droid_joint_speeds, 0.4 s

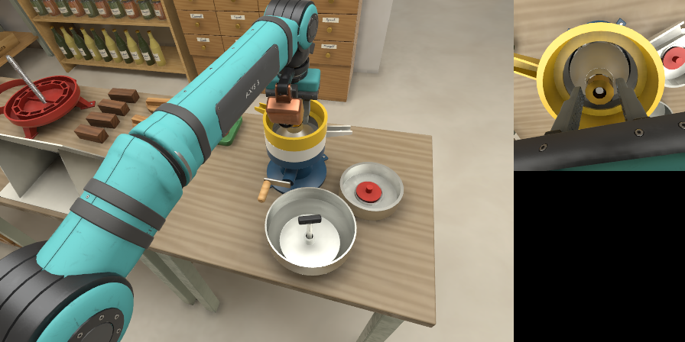R joints 19 22 70 0 88 165, 834 -269 211, 0 0 -100, -7 -100 0, 45. Camera 274 -343 721, 60 20 -78, 18 -98 -12

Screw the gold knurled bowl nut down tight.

[0.00, 0.00, 0.00, 0.00, 0.00, -1.07, 0.59]
